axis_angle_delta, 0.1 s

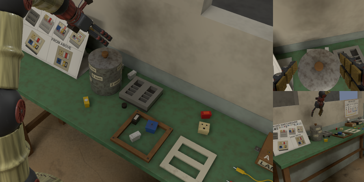R 661 371 309, 63 -3 -78, -3 -100 1, 90. Camera -44 -421 1056, 55 44 -71, 67 -75 5

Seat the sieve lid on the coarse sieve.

done
